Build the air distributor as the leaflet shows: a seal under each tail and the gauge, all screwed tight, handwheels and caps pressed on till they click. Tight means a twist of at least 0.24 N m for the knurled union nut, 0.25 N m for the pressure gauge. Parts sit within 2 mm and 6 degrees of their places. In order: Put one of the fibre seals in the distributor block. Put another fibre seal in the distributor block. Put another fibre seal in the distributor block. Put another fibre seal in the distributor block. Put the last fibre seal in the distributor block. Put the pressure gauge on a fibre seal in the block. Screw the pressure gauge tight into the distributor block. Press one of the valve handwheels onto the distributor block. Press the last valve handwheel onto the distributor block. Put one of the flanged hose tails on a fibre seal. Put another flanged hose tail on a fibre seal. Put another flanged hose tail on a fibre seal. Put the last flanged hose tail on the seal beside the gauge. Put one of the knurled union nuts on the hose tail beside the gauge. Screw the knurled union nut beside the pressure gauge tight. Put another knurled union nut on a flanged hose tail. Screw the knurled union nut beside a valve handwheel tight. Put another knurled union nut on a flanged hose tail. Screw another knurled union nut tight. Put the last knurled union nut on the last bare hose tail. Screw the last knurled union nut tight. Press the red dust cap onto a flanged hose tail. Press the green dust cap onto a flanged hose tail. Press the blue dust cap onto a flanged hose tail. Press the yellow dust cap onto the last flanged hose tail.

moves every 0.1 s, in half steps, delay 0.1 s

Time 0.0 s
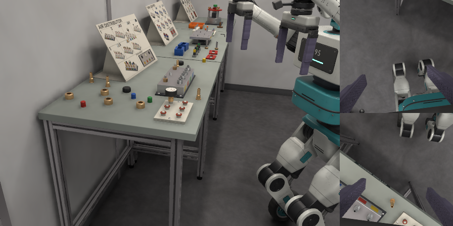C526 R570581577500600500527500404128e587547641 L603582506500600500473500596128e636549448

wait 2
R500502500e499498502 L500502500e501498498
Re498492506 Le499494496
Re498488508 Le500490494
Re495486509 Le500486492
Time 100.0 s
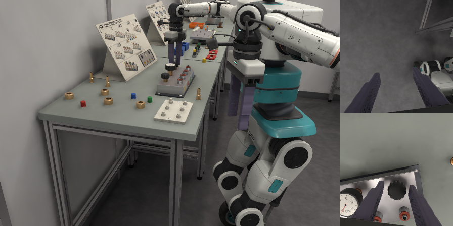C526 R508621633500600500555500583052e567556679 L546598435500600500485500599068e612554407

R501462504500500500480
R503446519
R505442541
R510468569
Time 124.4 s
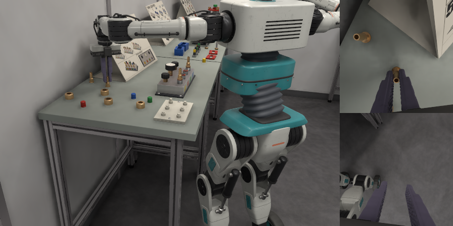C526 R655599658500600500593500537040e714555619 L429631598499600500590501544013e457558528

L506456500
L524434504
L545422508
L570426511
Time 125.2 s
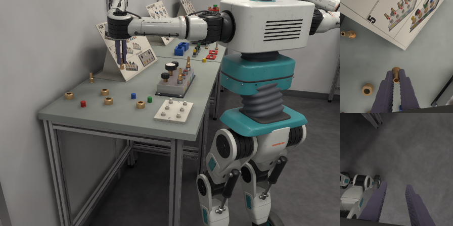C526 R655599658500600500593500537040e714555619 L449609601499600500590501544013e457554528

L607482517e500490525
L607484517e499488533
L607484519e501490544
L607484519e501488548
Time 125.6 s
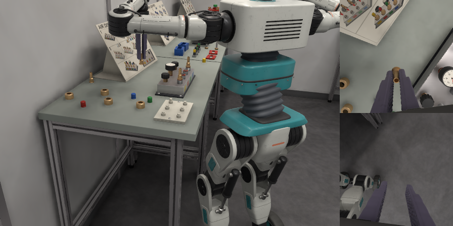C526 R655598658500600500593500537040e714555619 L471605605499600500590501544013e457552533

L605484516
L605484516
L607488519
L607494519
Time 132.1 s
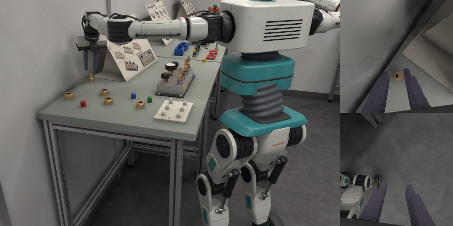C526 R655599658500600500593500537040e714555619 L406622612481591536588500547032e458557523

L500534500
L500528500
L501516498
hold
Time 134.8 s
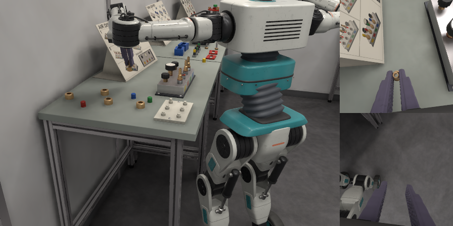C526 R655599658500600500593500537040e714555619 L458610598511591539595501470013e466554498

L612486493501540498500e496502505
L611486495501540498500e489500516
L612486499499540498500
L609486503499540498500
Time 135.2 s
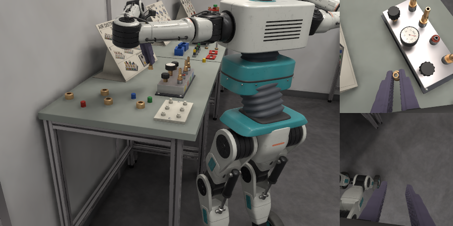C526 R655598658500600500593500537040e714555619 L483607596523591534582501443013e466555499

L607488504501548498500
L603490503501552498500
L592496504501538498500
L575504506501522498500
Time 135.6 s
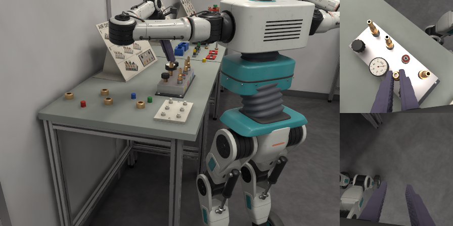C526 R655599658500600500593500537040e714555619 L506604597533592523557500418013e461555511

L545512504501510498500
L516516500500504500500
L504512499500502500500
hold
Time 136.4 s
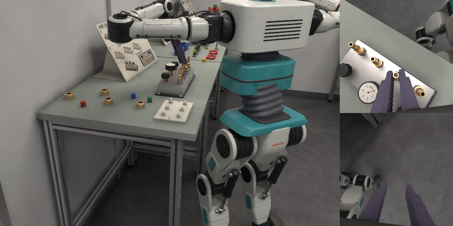C526 R655599658500600500593500537040e714555619 L517607598536591519547500412013e459555519

L499524502
L500520500
L500516500
L500514500
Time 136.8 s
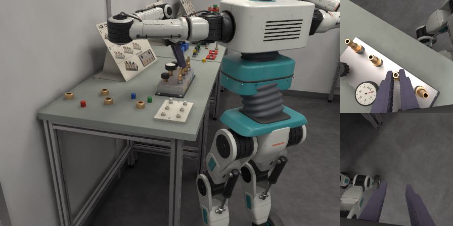C526 R655599658500600500593500537040e714555619 L517612599536591519547500412013e459556519

L500508500
hold
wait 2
L500500500500500500516
hold
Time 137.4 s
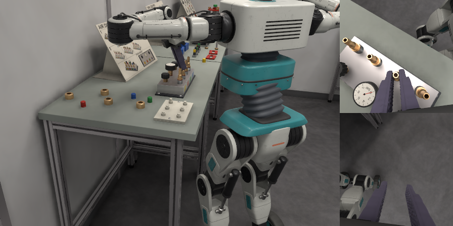C526 R655599658500600500593500537040e714555619 L517613599536591519547500412013e459557519

hold
hold
L500492500
L500472500
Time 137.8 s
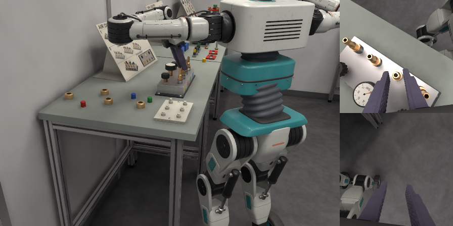C526 R655599658500600500593500537040e714555619 L517613599536591519547500412029e459557519

L488458497500496500525
L465454491499488502500
L442462486498478501500
L426478482497474503500
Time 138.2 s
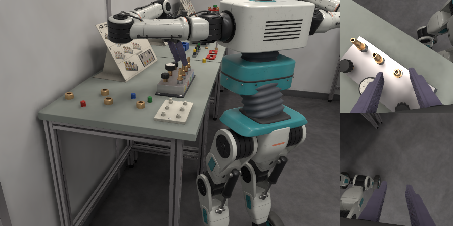C526 R655599658500600500593500537040e714555619 L514605598534592521551501414054e459555516

L422494481496466505500
L432502484494452507500
L435504487492442508500
L426506484490438508500
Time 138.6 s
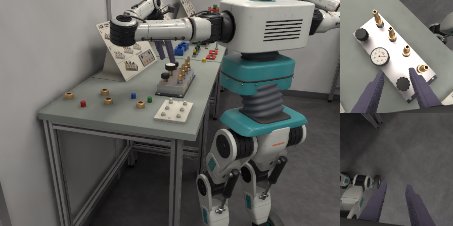C526 R655599658500600500593500537040e714555619 L498603593525593526573500431054e464554504

L413508478490438506500e515506467
Re499504502 L403510474491442504500e517508469
L398510470491446504500e511502474
L398510470491446504500e509500482
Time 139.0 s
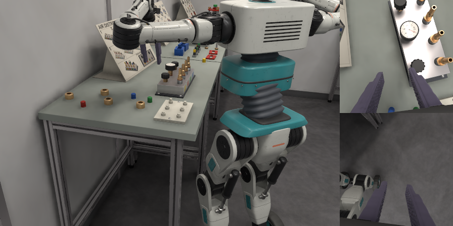C526 R655599658500600500593500537040e714556619 L479605588509596527596499471054e467555497

L399512468489446501500
L398510470489446501500
L398510470489446501500
L398510470490446499500
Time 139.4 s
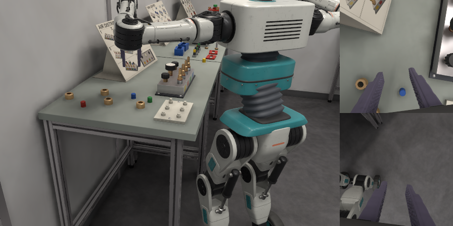C526 R655599658500600500593500537040e714555619 L457607581498598521599499513054e469555494

L399510468490446499500
L401510469490446497500
L401510469492446498500
L402510471493448496500
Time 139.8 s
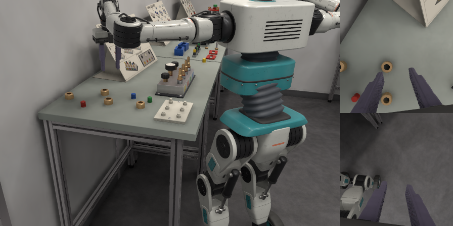C526 R655599658500600500593500537040e714555619 L435609574494599512586499552054e467554497

L402510471493448496500
L402510471493446496500
L402510471493446494500
L406510472495448495500
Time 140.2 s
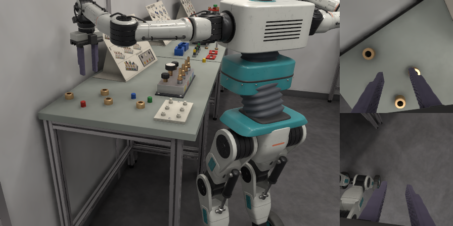C526 R655599658500600500593500537040e714555619 L413611566495600504558499582054e463555506

L419508476495456496500
Re500500500 L440506484497468497500e487496557
L463504492498480499500
L484500500499492502500
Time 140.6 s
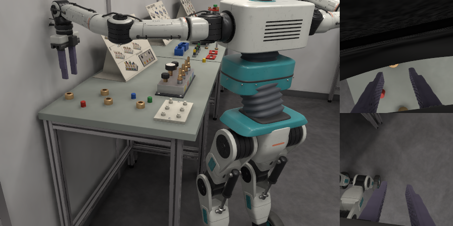C526 R655599658500600500593500537040e714555619 L396613560501600500527500596054e459555520

L496500501
hold
hold
L499512502
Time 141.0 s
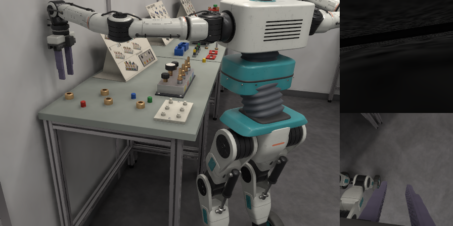C526 R655599658500600500593500537040e714555619 L394613560500600500524500597054e458555522

L500528500
L500546500
L500558500
L500560500
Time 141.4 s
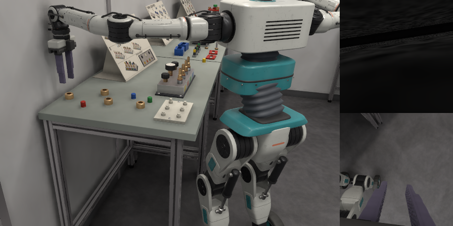C526 R655599658500600500593500537040e714555619 L394619560500600500524500597054e458556522

L501554498
L500544500
L500536500
L500530500
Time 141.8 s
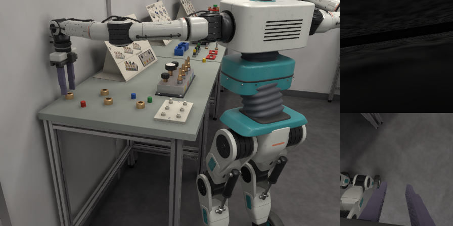C526 R655599658500600500593500537040e714555619 L394631560500600500524500597054e458559521

L500524500
L500514500
hold
hold
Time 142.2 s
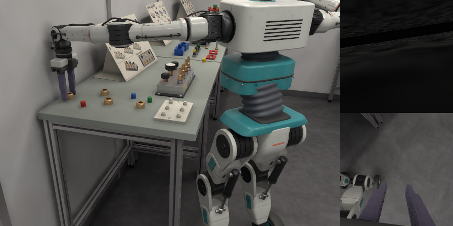C526 R655599658500600500593500537040e714555619 L394636560500600500524500597054e458560522

L500500500499500502468
L500500500
hold
hold
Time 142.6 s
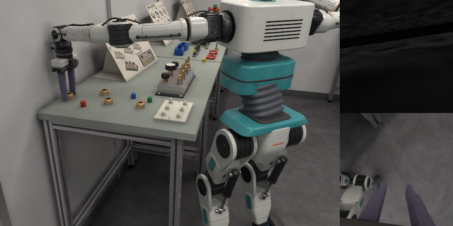C526 R655599658500600500593500537040e714555619 L394636560499600499524501597054e458560521

hold
hold
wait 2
L508480502502500499500
L519460505
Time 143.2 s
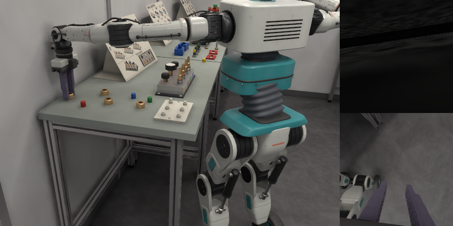C526 R655599658500600500593500537040e714555619 L394636560499600499524501597035e458560521

L548452513501502498500
L579454523501504498500
L596458528500508500500
L602464528501512498500
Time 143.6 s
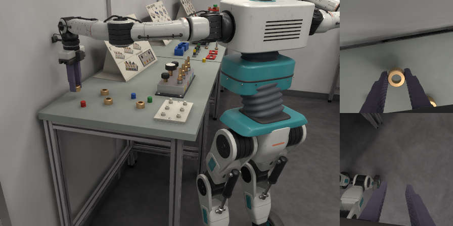C526 R655599658500600500593500537040e714555619 L407626564499600500526500597035e461556509

L602470530501512496500
L604474530499510496500
L604474530501508498500
L604474530501508498500
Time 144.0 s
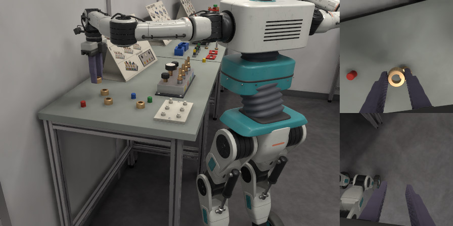C526 R655599658500600500593500537040e714555619 L426620570499600500533500594035e464555504

L606474531501508498500
L604474530499508498500
L604474530499508496500
L606474531501508496500
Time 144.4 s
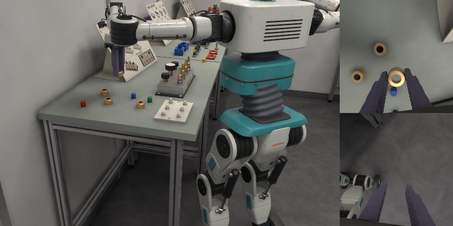C526 R655599658500600500593500537040e714555619 L449614577499600500539500592035e464554503

L603474532501508498500
L603474532501508498500
Re500502500 L604476530499508498500e482500557
L604474530499508498500
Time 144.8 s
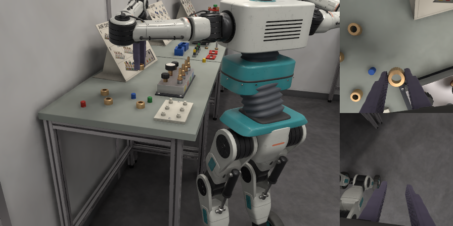C526 R655599658500600500593500537040e714555619 L471609584499600501544500590035e461555510

L603472532501510498500
L606476531501510498500
L604478530501510498500
L602480530501512498500
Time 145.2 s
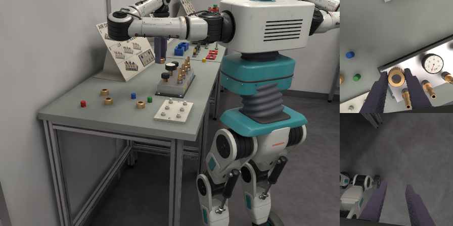C526 R655599658500600500593500537040e714555619 L494603591499600501550500586035e457554528

L594484528
L581492524501504498500
L552504514
L521514506e504498516
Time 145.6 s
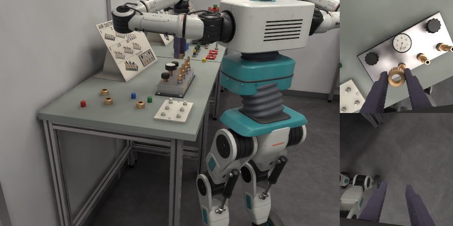C526 R655599658500600500593500537040e714555619 L514600597500600501555500583035e459552550

L504512501
hold
hold
L499512502
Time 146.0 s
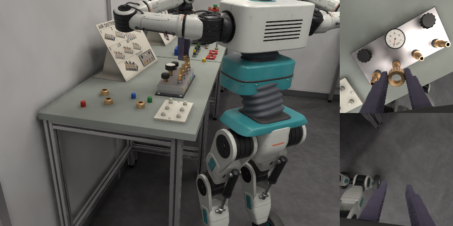C526 R655599658500600500593500537040e714555619 L517602598500600501555499583035e459552553

L499526504
L499530502
L500528500
L500532500500500500500
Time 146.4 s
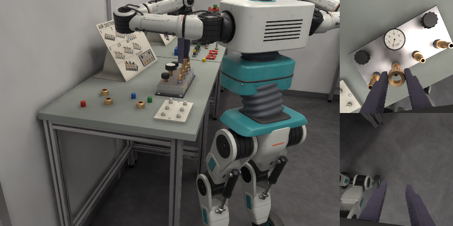C526 R655599658500600500593500537040e714555619 L517607599500600501556499583035e459554552

L500536500
L500532500
L500524500
L500520500
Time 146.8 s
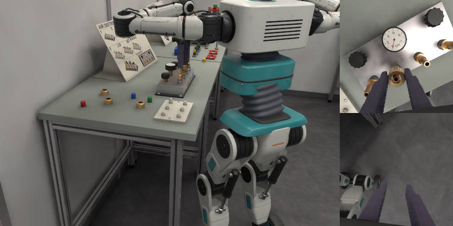C526 R655599658500600500593500537040e714555619 L517614599500600501556499583035e459558551

L500520500
L500520500
L500520500
L500518500
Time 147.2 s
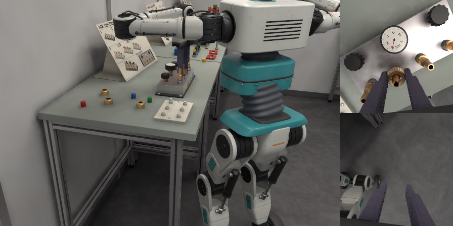C526 R655599658500600500593500537040e714555619 L517619599500600501556499583035e459560551

L500516500500508500500
L502510501500544500500
L502504501500582500500
L502502501500598500500e501496502
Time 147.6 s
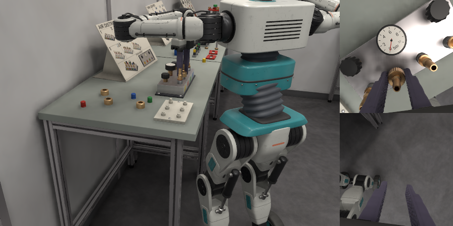C526 R655599658500600500593500537040e714555619 L517622599500600500567500574035e459561551

L502502501500602500500
L500502500500604500500
L500502500500602500500
L498502499500602500500
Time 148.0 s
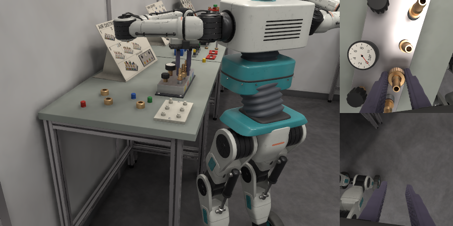C526 R655599658500600500593500537040e714555619 L517622599500600500600500498035e459561551

L498502499500602500500
L498502499500602500500e500496500
L496502499500602500500
L496502501500602500500
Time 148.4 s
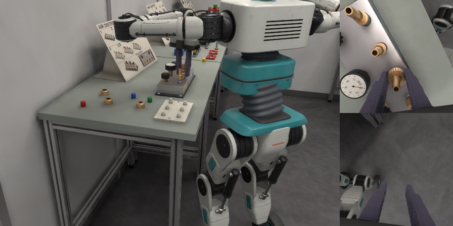C526 R655599658500600500593500537040e714555619 L517622599501600500576500436035e459561551

L496502501499602502500
L496502501499602502500
L495502503499602502500e501496504
L495502503499602502500
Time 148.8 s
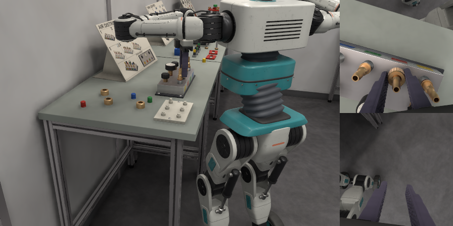C526 R655599658500600500593500537040e714555619 L517622598500600500509500400035e459561552

L495502503500602500500
L495502505500602500500
L495502505502602501500
L495502505502602501500e499496498
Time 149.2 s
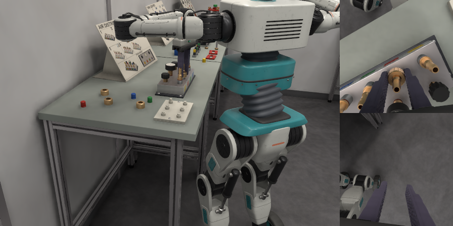C526 R655599658500600500593500537040e714555619 L517622598500600499436499423035e459561552

L496502507502602501500
L496502507502602501500
L498502508502602501500
L498502508502602501500
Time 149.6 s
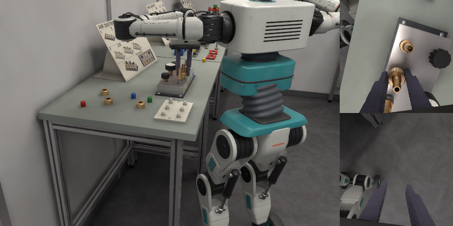C526 R655598658500600500593500537040e714556619 L517622598500600499401499490035e459561552

L498502508502594499500e501496496
L500502506502558499500
L500502506502520501500
L500502506500504500500
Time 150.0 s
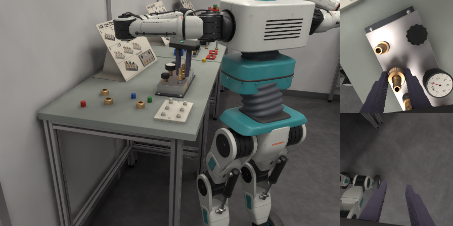C526 R655598658500600500593500537040e714554619 L517622598499600500414500551035e459560551

hold
hold
L499500502500500500500
hold
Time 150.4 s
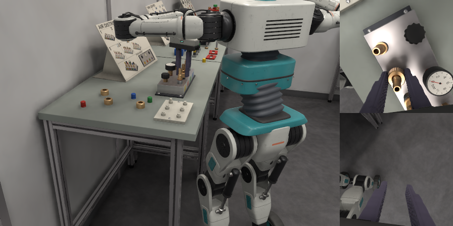C526 R655599658500600500593500537040e715555619 L517622598499600499415500553035e459560552

hold
hold
L500500500500500500500
hold
hold
hold
L500500500500500500514
L500500500500500500512
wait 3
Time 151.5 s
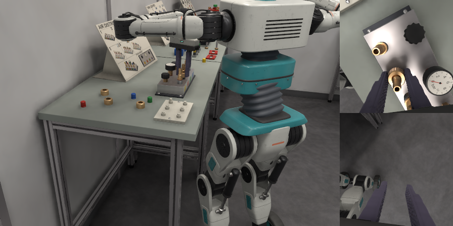C526 R655599658500600500593500537040e714555619 L517622598499600499416500554035e459560551

hold
hold
L499500502502470499500
L501502504502428499500
L501502504500404500500
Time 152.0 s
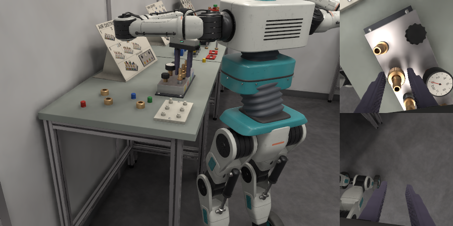C526 R655599658500600500593500537040e714555619 L517622598499600500411499546047e459560551

L499502502500398500500
L500500500500396500500
L500500500500396500500e501498502
L500500500500396500500
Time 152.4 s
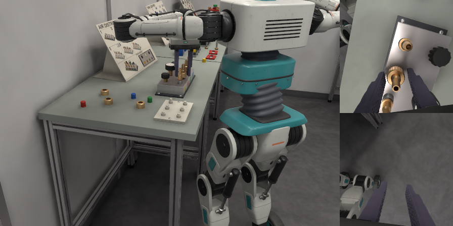C526 R655599658500600500593500537040e714555619 L517622599500600500404500472047e459562551

L500500500500396500500
L500500500500398500500
L500500500500398500500e500496500
L500500500500396500500
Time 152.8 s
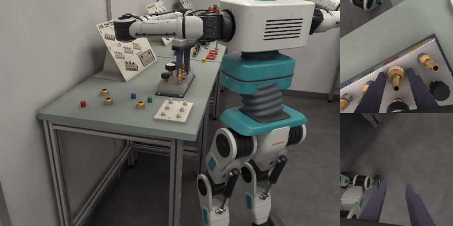C526 R655599658500600500593500537040e715555619 L517622599500600500452500412047e459562551

L500500500500396500500
L500500500498398499500
L500500500498398499500
L500500500500396500500
